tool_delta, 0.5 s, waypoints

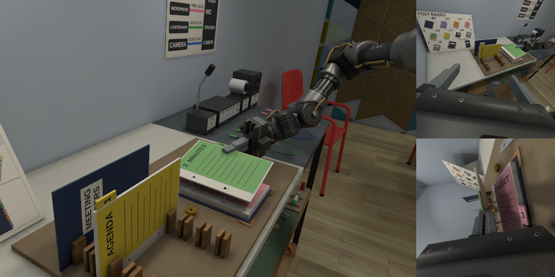R 80 326 713, -79 21 -58, 11 97 21, 4. L 101 111 40, -47 37 80, 87 7 49, 110. Base. Camera 419, 3 38 92, 100 -9 0

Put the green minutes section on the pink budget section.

R499508502500500500496 L500500501500500500500 B500500500
